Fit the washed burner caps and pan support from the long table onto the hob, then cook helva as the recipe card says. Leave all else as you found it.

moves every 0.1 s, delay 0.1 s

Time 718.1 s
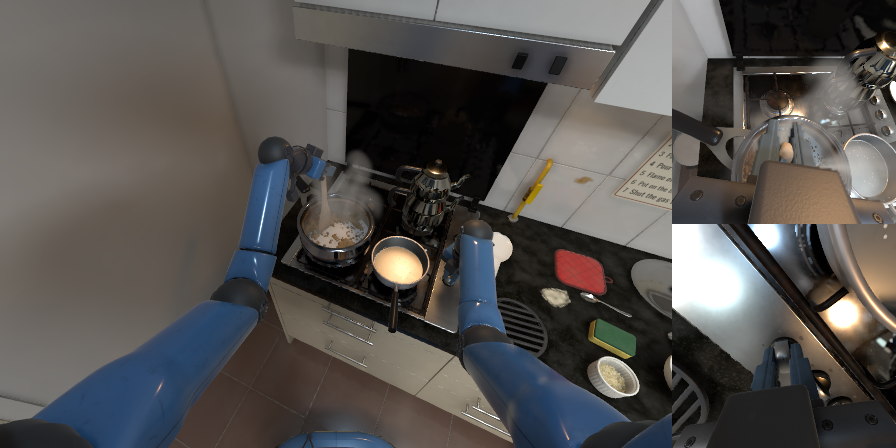C550 R590708368500600500443500582017e568640291 L494637415549566558577499436014e455628308 E500550

L490500482
L494500488
L498500496
hold
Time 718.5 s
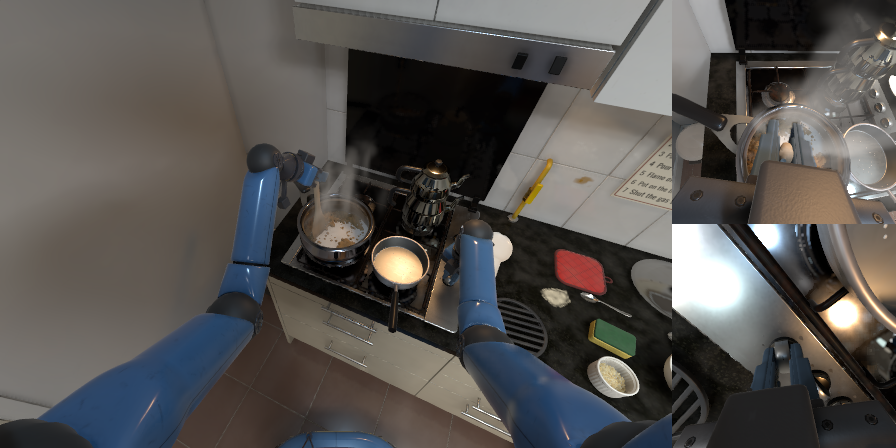C550 R590708368500600500443500582017e568640292 L491637410548566558577500436014e454631304 E500550

hold
hold
hold
L500500500
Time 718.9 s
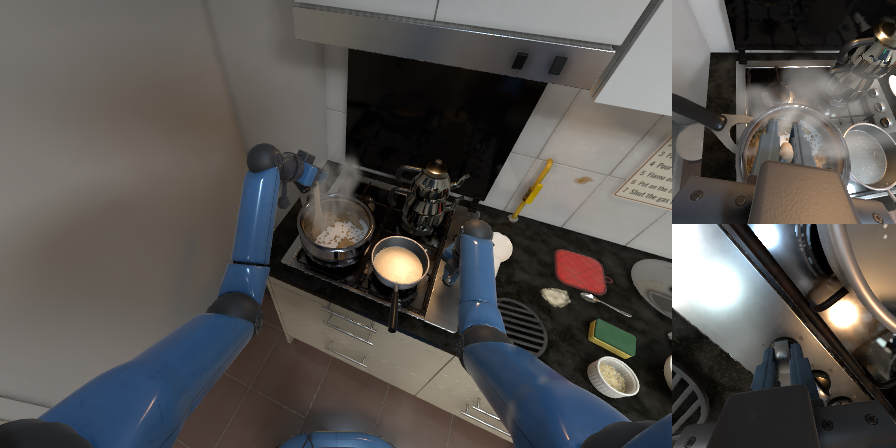C550 R590708368500600500443500582017e568640291 L491637410548566558577500436014e454631304 E500550

L500500501
hold
hold
hold
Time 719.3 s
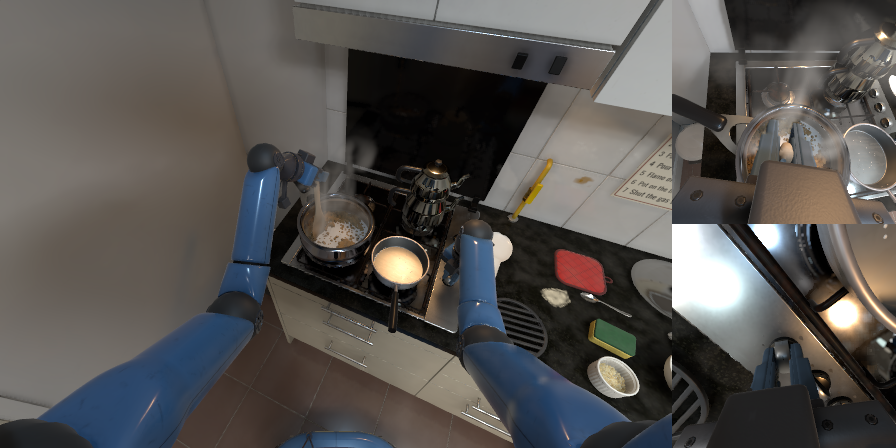C550 R590708368500600500443500582017e568640291 L492637411548566558577500436014e454631304 E500550

hold
L503500487
L507500474
L514500470
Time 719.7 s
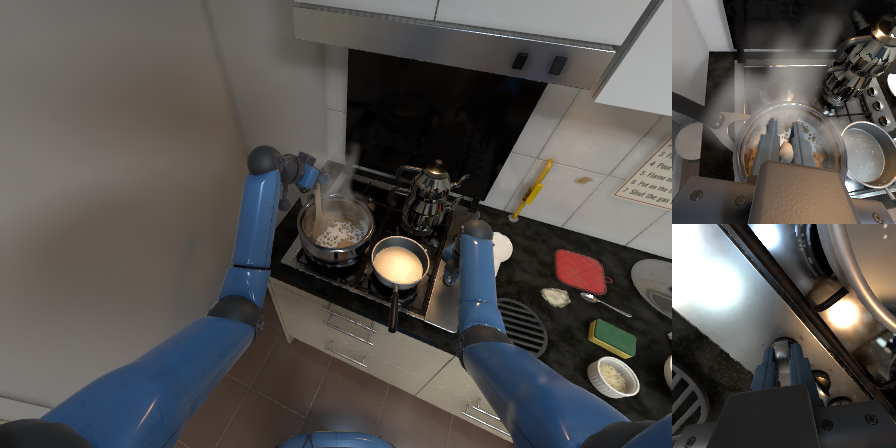C550 R590708368500600500443500582017e568640291 L493637405548566558577500436014e454635300 E500550

L521500473
L528500477
L532500482
L533500489
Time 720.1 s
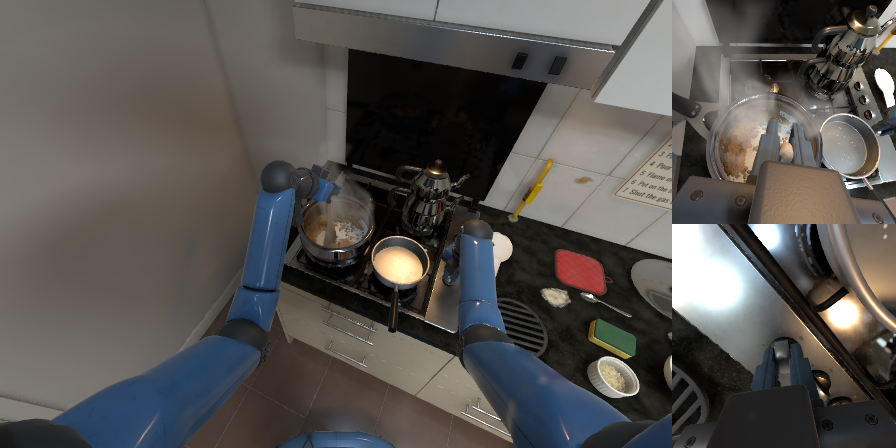C550 R590708368500600500443500582017e568640292 L504637395548566558577500436014e459639294 E500550

L533500496
L531499505
L527500512
L519499519
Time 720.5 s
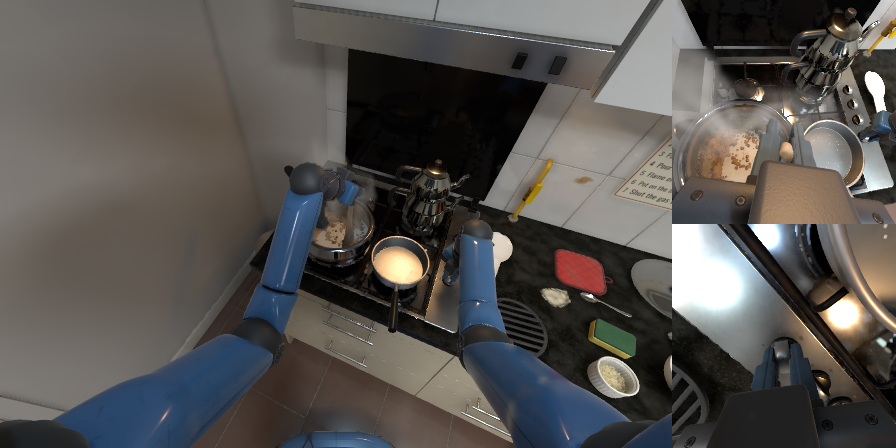C550 R590708368500600500443500582017e568640291 L518637396548566558577500436014e465636296 E500550

L512499525
L504499530
L496499532
L486499533
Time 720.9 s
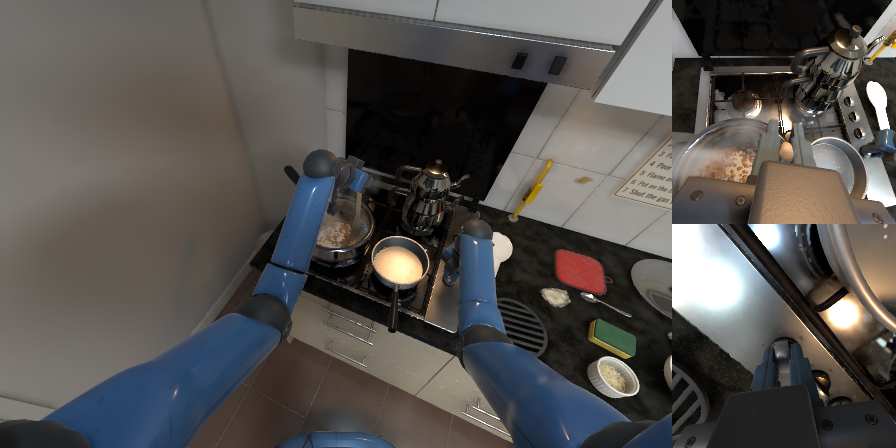C550 R590708368500600500443500582017e568640291 L521637409548566557577499436014e467628305 E500550

L479499532
L472500528
L468500524500500500500
L465499517
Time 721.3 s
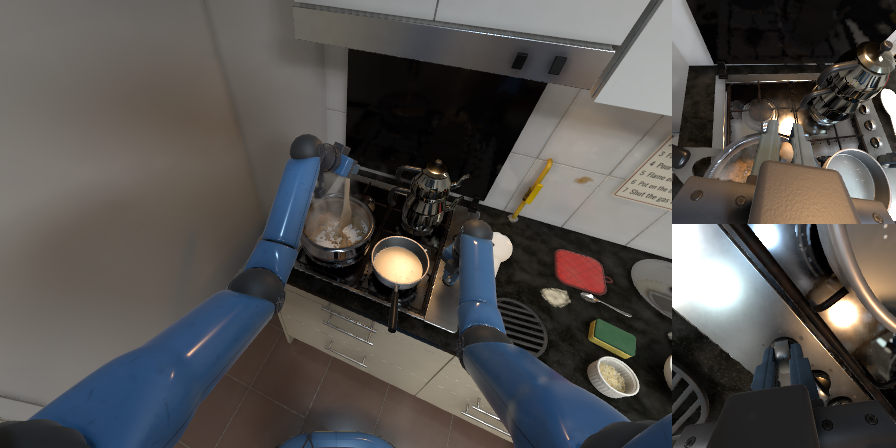C550 R590708368500600500443500582017e568640291 L510638421549566557577499436014e463620313 E500550

L463499510
L465500502
L468500495501500501500
L473500487
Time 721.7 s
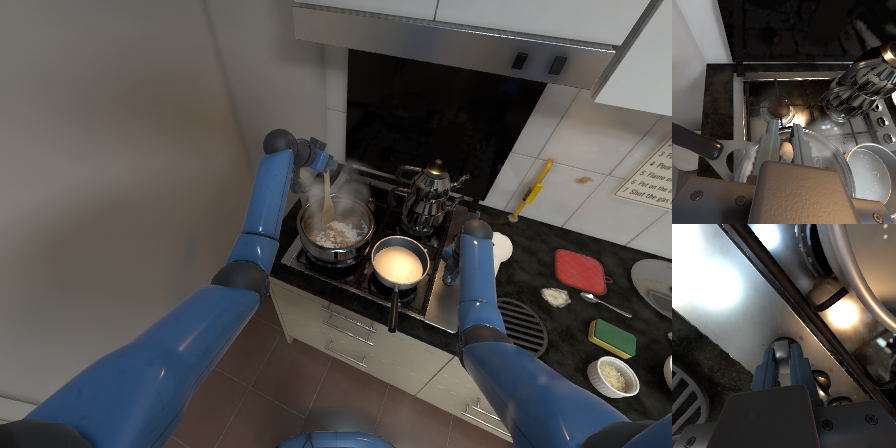C550 R590708368500600500443500582017e568640291 L495637423549566557577499436014e456622313 E500550

L479500480
L487500475
L495500471
L504501468
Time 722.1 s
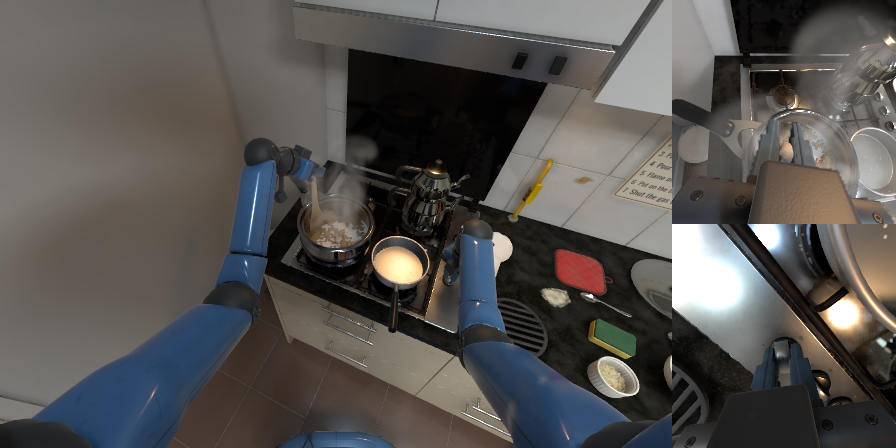C550 R590708368500600500443500582017e568640292 L489637412548566558577500436014e453631305 E500550

L512500467
L520500468
L527500471
L532500477
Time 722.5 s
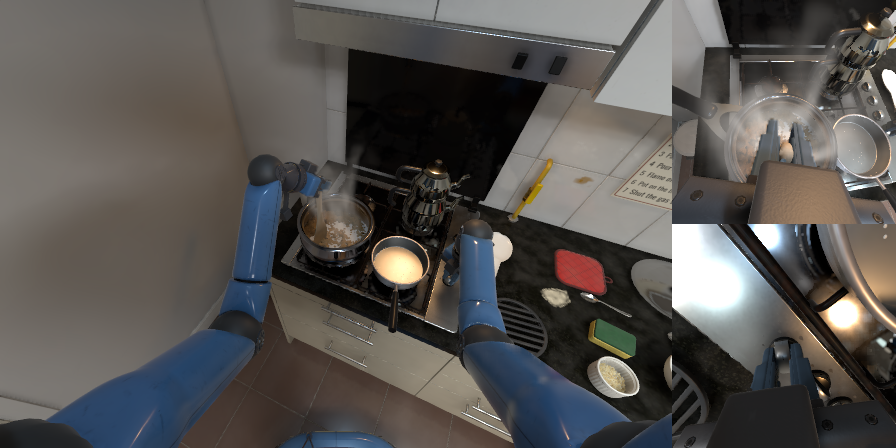C550 R590708368500600500443500582017e568640292 L497637398548566558577500436014e456638296 E500550

L534500483
L535500490
L534501497
L531500506
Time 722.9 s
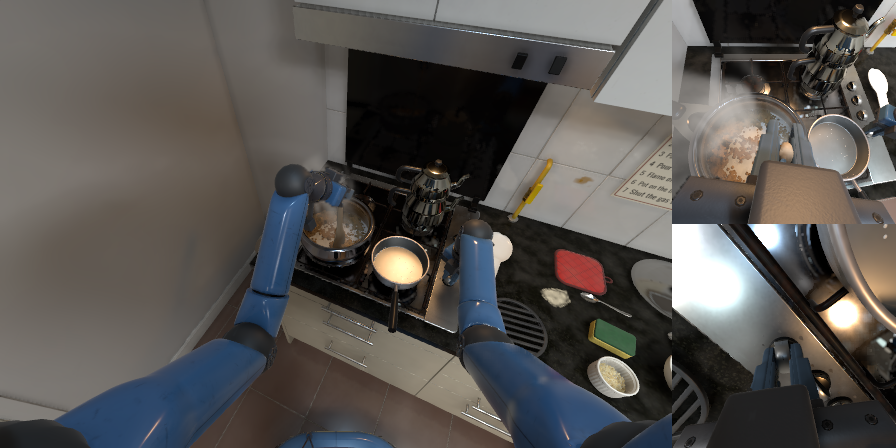C550 R590708368500600500443500582017e568640292 L512637393548566558577500436014e462638293 E500550

L527499513
L520499520
L512500525
L503499530
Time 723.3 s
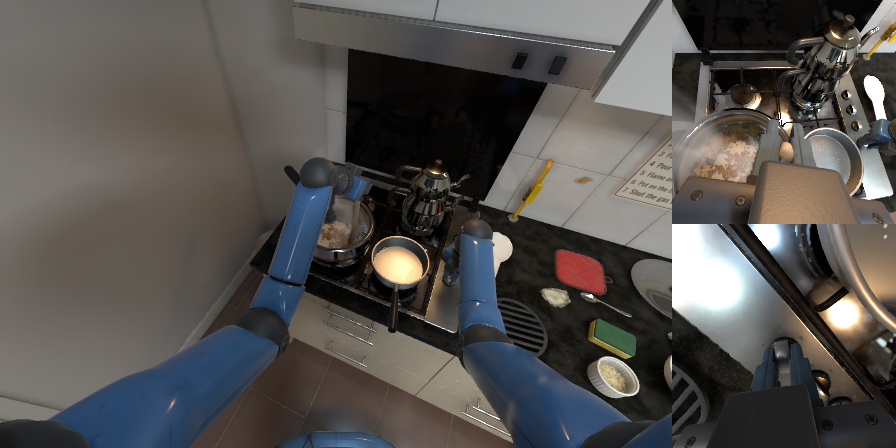C550 R590708368500600500443500582017e568640291 L521638401548566557577500436014e467632300 E500550

L495499533
L486499533
L479499531
L472499528
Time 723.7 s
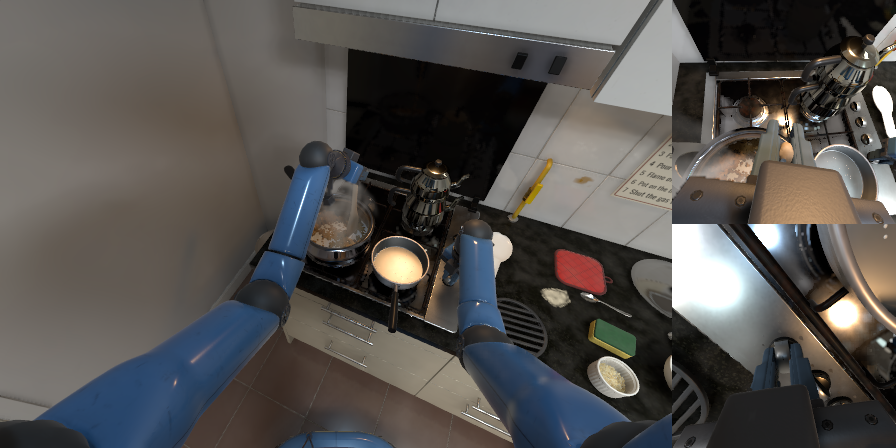C550 R590708368500600500443500582017e568640291 L516637416549566557577499436014e466624309 E500550

L468499523
L465500516
L465500509
L467499501
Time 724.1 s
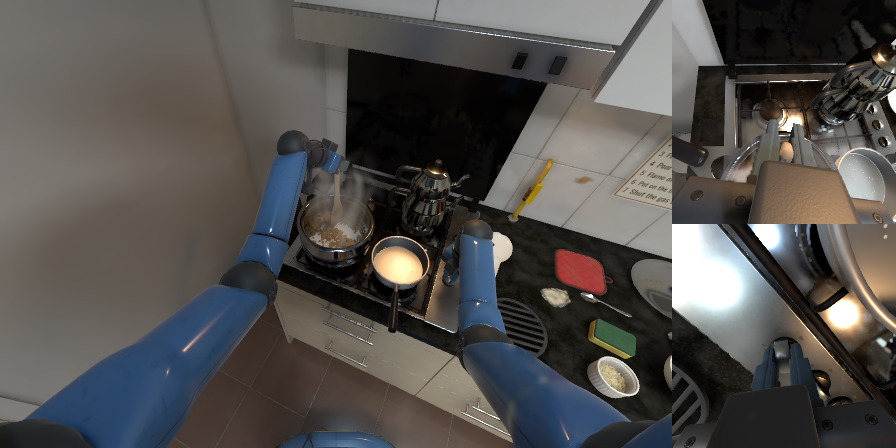C550 R590708368500600500443500582017e568640291 L502637423549566557577499436014e459620314 E500550

L470500493
L476500486
L483500480
L492500475
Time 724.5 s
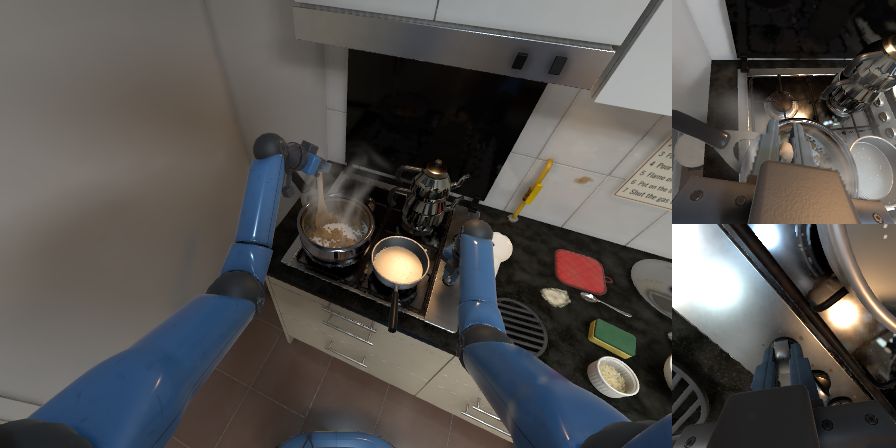C550 R590708368500600500443500582017e568640292 L492637418549566558577499436014e454626309 E500550

L500501473
L509500473
L515500474
L520500478
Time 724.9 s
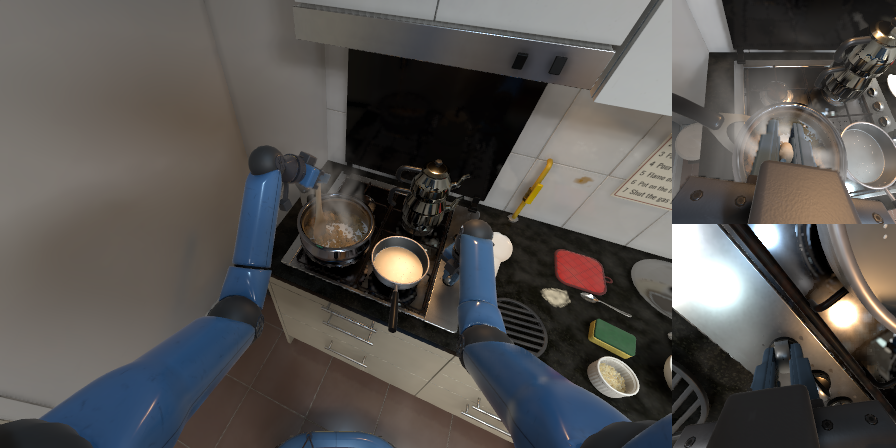C550 R590708368500600500443500582017e568640292 L494637406548566558577500436014e455634301 E500550

L523500483500500500500
L523500490
L522501495
L519500501
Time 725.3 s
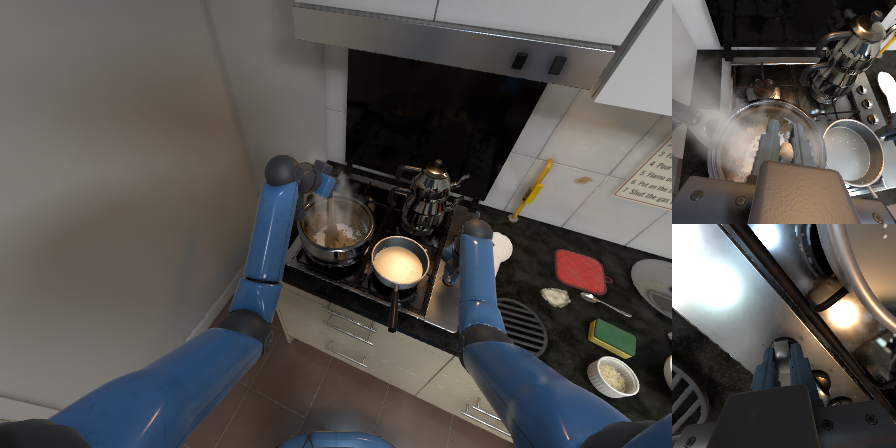C550 R590708368500600500443500582017e568640292 L504637401548566558577501436014e459636298 E500550

L515499505
L511500508
L507500510
L504499511
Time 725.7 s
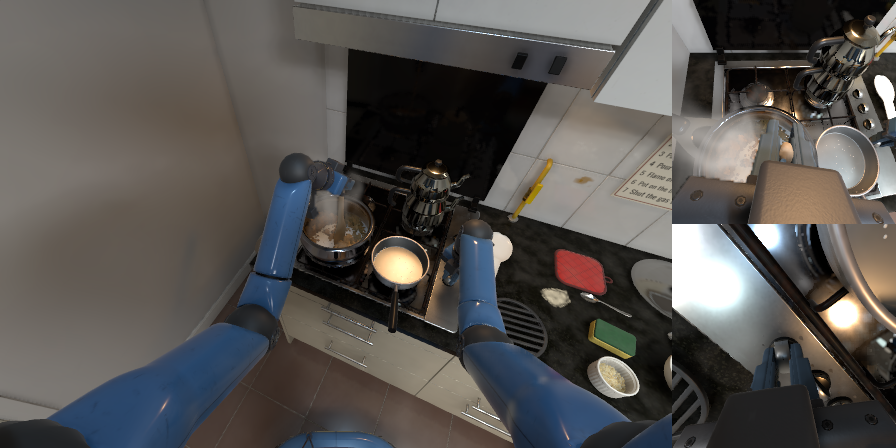C550 R590708368500600500443500582017e568640291 L510637404548566558577500436014e462633300 E500550

L501499511
L499499511
L497500510
L496500510
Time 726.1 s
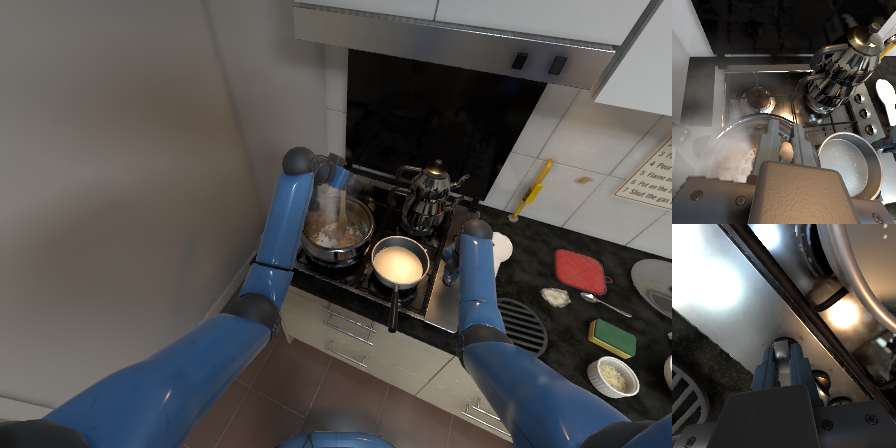C550 R590708368500600500443500582017e568640291 L510637409548566558577500436014e462630304 E500550

L495499511
L492499512
L489500513
L486500513
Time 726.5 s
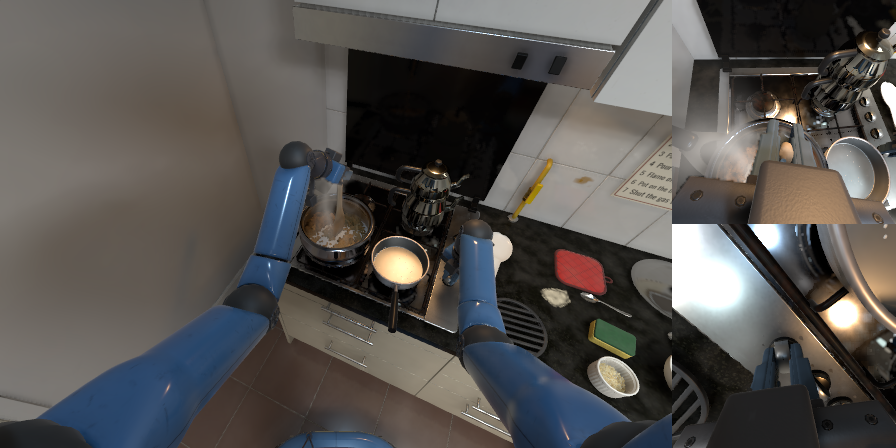C550 R590708368500600500443500582017e568640291 L507637414548566558577500436014e461627307 E500550

L483500511
L480499507
L478499503
L478500498
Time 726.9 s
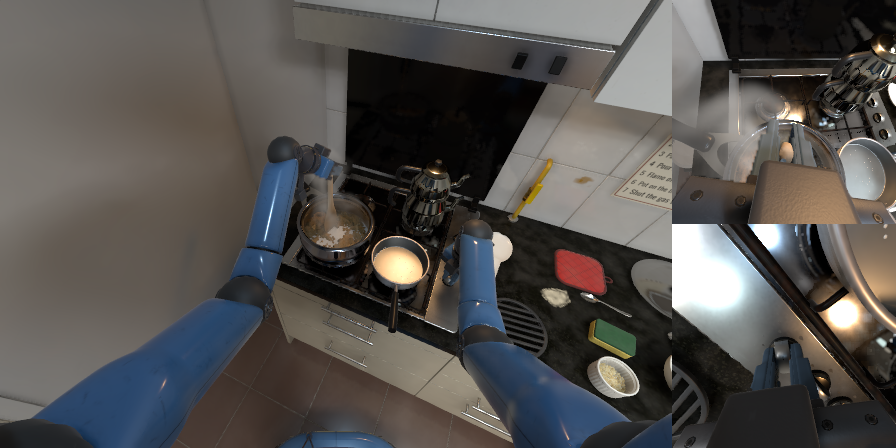C550 R590708368500600500443500582017e568640291 L499637417548566558577500436014e457626309 E500550

L480500492
L485500485
L489500481
L494500487
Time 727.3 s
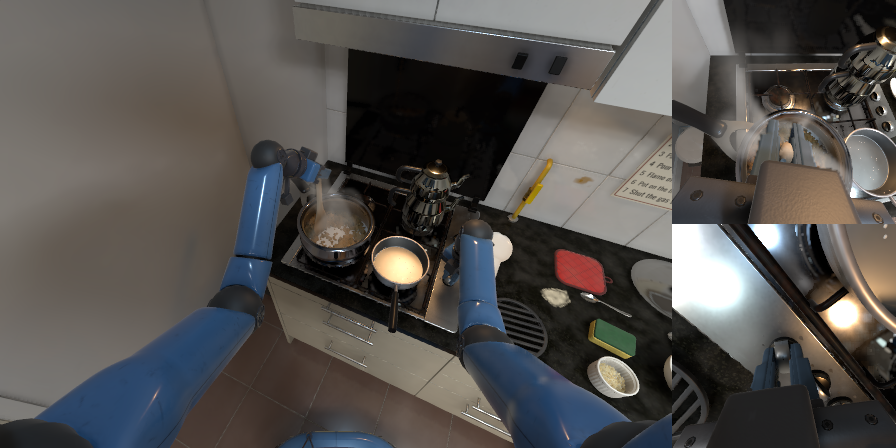C550 R590708368500600500443500582017e568640292 L492637412548566558577500436014e454631305 E500550

hold
hold
hold
hold
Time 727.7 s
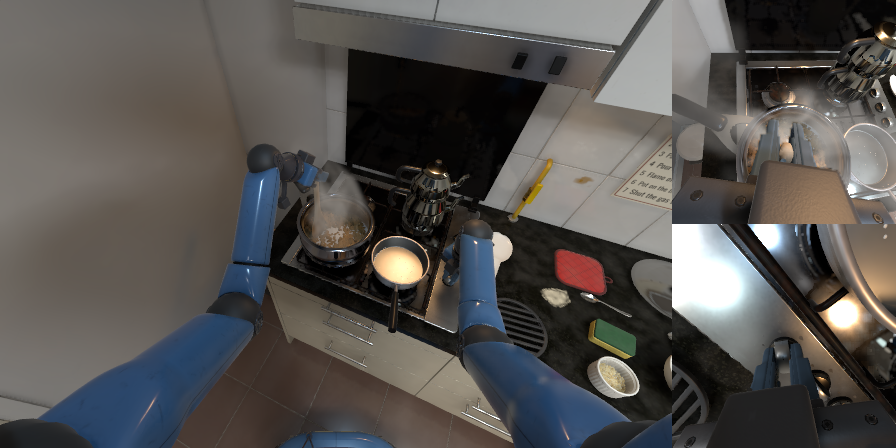C550 R590708368500600500443500582017e568640291 L491637410548566558577500436014e454631304 E500550

hold
hold
hold
hold
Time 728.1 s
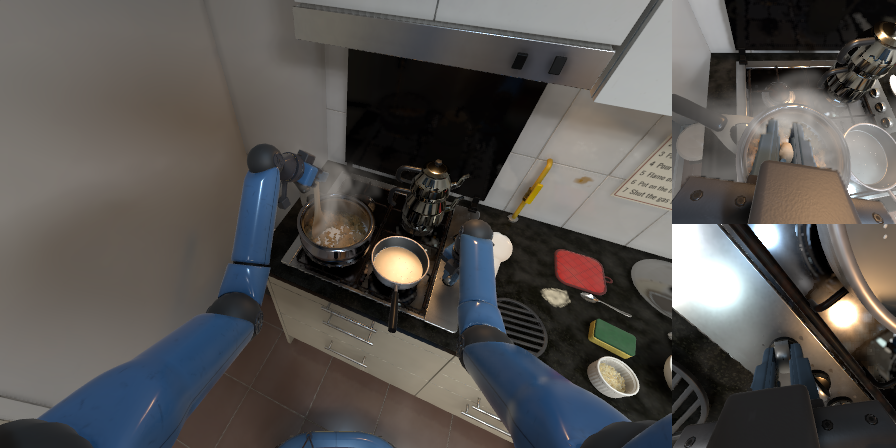C550 R590708368500600500443500582017e568640291 L491637410548566558577500436014e454631304 E500550

hold
hold
hold
hold
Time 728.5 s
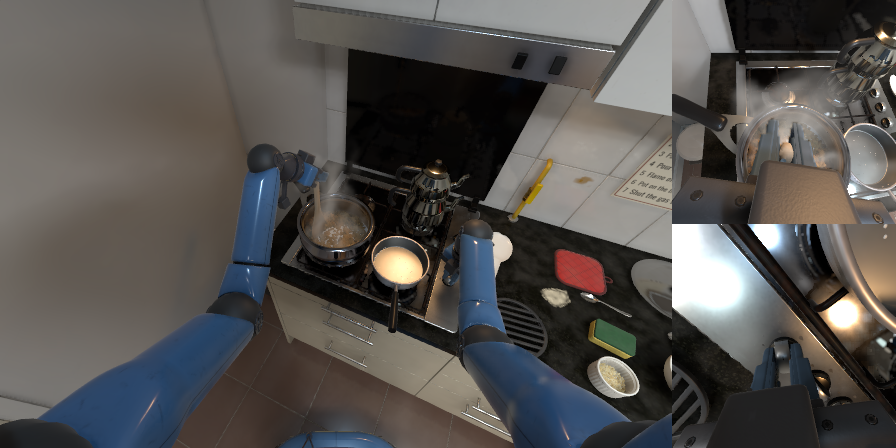C550 R590708368500600500443500582017e568640291 L491637410548566558577500436014e454631304 E500550

hold
hold
hold
hold
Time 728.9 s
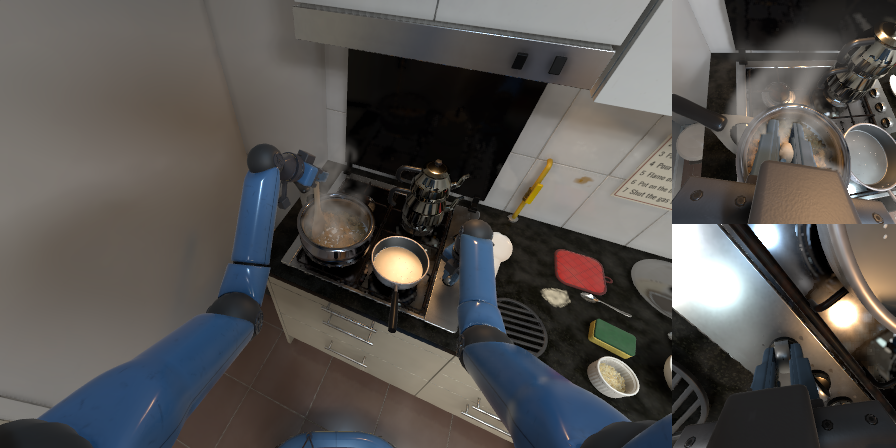C550 R590708368500600500443500582017e568640291 L491637410548566558577500436014e454631304 E500550

hold
L503499487501500499500
L507499475502500499500
L514500470
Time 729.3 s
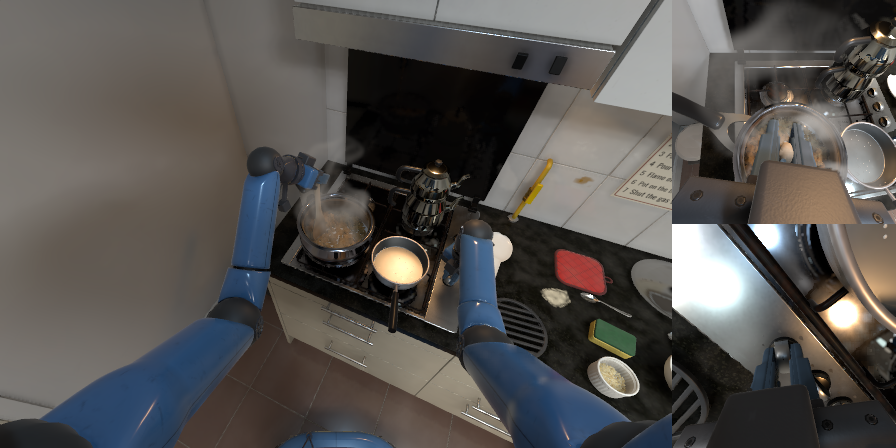C550 R590708368500600500443500582017e568640291 L494637403548564559577501436014e454635300 E500550

L521500472500501499500
L528500477
L531500482
L533500489
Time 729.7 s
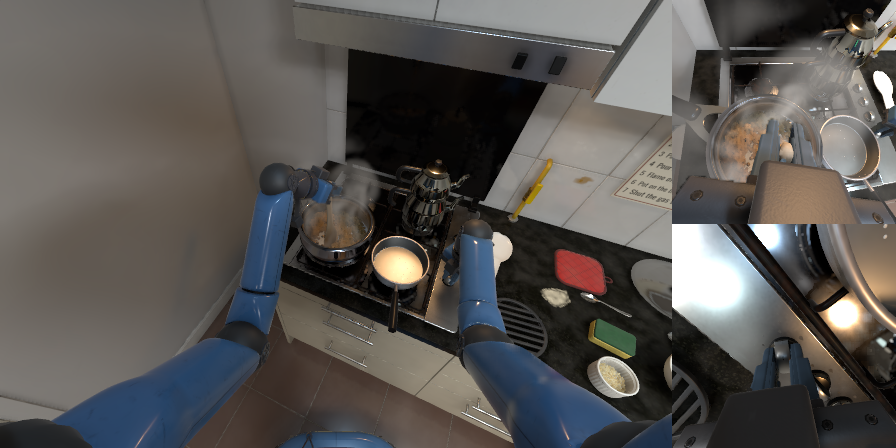C550 R590708368500600500443500582017e568640292 L504637395549564559577501436014e458640293 E500550

L534500496
L531499505
L526499512
L520500519
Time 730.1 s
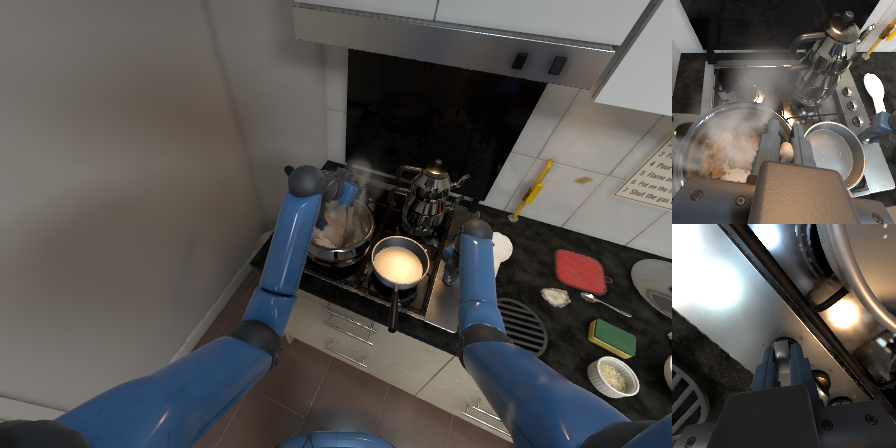C550 R590708368500600500443500582017e568640292 L518637396549564559576501436014e465637295 E500550

L513500525
L504499530
L495499532
L486499533
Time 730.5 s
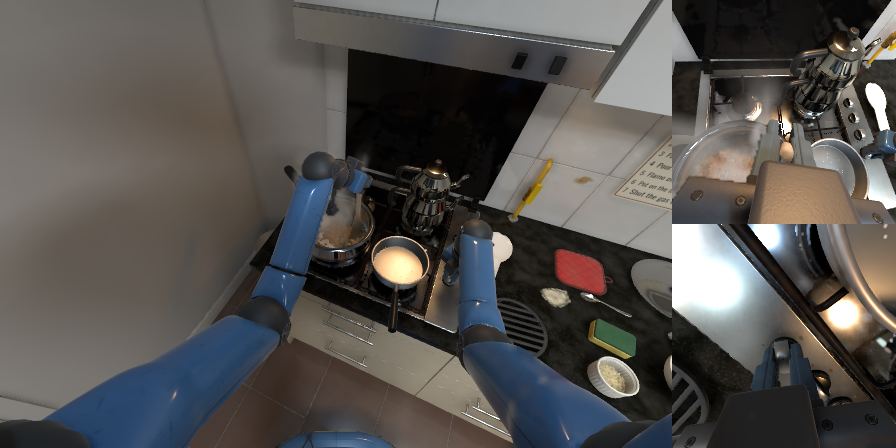C550 R590708368500600500443500582017e568640291 L521637409550564558576500435014e467629304 E500550

L479499532
L472499528
L468500524
L465500517
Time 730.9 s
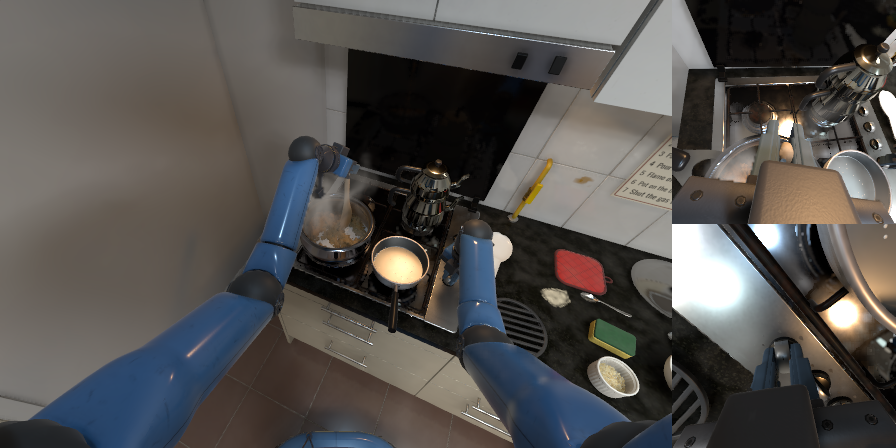C550 R590708368500600500443500582017e568640291 L510637421550564558576499435014e462621312 E500550

L464499510
L465500502
L468500495
L473501487
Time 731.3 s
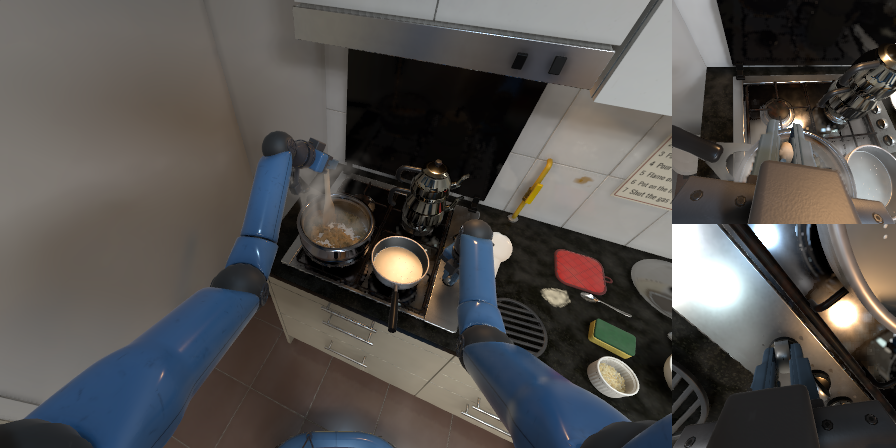C550 R590708368500600500443500582017e568640292 L495637423550564558576499435014e455623313 E500550

L478500481
L487500475
L495500470
L504501467
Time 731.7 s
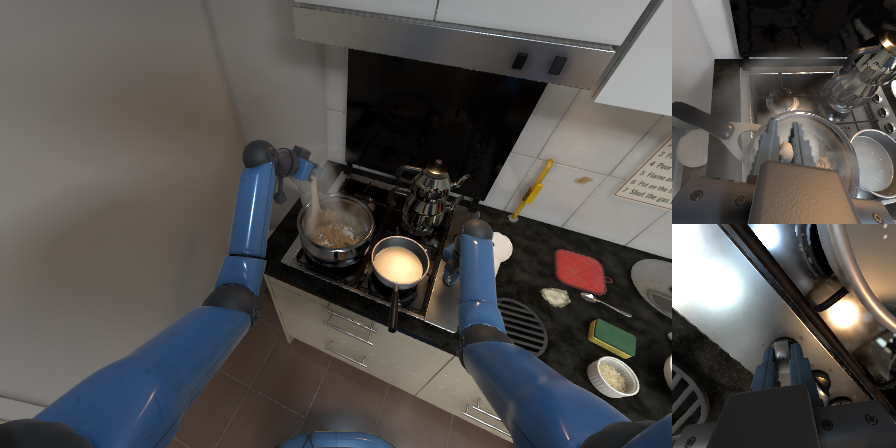C550 R590708368500600500443500582017e568640292 L489637412549564559577500436014e452631304 E500550

L512500467
L521500469
L527500471
L531500476
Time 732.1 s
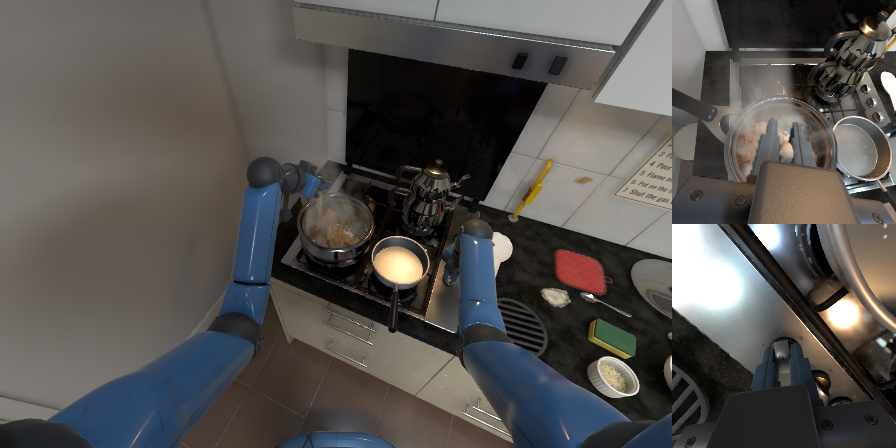C550 R590708368500600500443500582017e568640292 L497637398549564559577501436014e455639295 E500550

L534500483
L536500490
L535500497
L531500506
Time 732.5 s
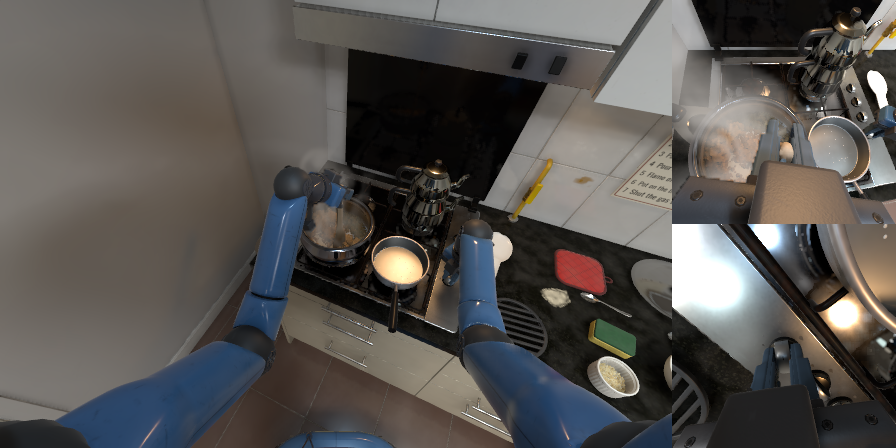C550 R590708368500600500443500582017e568640292 L512637393549564559576501436014e462639292 E500550

L526500513
L520499520
L513499525
L503499530
